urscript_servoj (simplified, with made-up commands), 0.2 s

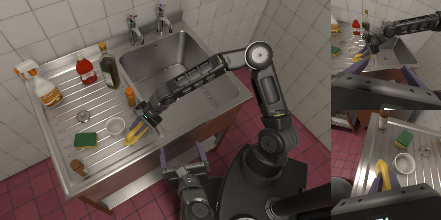R joints 39 37 53 108 -57 34 -31, 601 -102 347, 42 34 -84, 89 -34 30, 23. L joints -29 -21 -8 144 47 27 101, 376 -21 533, 40 -77 -50, -86 -50 7, 110. Torso joints 570. Camera 333 254 1265, 17 -47 -87, -93 -36 1
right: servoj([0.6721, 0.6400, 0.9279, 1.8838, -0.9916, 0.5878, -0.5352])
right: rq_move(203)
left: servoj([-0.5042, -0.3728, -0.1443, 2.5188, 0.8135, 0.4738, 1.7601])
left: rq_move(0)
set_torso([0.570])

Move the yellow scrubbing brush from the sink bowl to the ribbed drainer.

right: servoj([0.6790, 0.6443, 0.9317, 1.8826, -0.9863, 0.5867, -0.5419])
right: rq_move(152)
left: servoj([-0.5038, -0.3728, -0.1436, 2.5182, 0.8130, 0.4740, 1.7613])
